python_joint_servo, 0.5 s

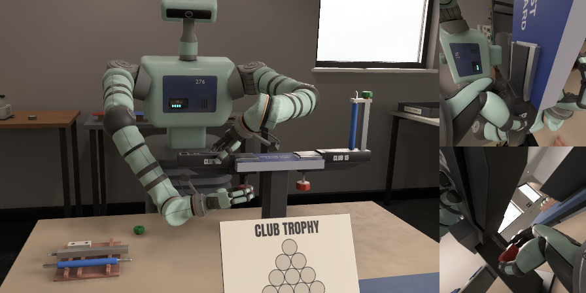R joints 82 18 -124 61 64 78 76, 498 104 132, -39 91 15, 92 37 15, 34, tips 13 16 104, 18 64 105, 3 62 105. L joints 84 36 -65 67 -83 113 -5, 494 19 222, 0 -67 -75, 100 0 0, 34, tips 12 -13 105, 17 -59 105, 3 -59 105. Torso joints 219. Base. Camera 1562 -181 498, -96 19 -22, 19 98 2
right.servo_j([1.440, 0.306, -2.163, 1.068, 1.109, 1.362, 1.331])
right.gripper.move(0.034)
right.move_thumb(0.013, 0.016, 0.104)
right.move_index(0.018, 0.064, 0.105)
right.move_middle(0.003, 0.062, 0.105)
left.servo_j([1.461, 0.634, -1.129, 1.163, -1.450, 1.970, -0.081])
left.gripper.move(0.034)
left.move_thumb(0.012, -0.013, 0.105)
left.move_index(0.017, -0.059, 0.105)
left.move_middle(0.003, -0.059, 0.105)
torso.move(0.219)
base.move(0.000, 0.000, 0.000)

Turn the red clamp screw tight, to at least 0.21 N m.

right.servo_j([1.340, 0.400, -1.943, 1.185, 1.101, 1.159, 1.253])
right.gripper.move(0.039)
right.move_thumb(0.013, 0.014, 0.104)
right.move_index(0.018, 0.066, 0.106)
right.move_middle(0.003, 0.065, 0.106)
left.servo_j([1.462, 0.641, -1.128, 1.171, -1.451, 1.972, -0.083])
left.gripper.move(0.019)
left.move_thumb(0.013, -0.048, 0.094)
left.move_index(0.017, -0.037, 0.097)
left.move_middle(0.004, -0.046, 0.100)
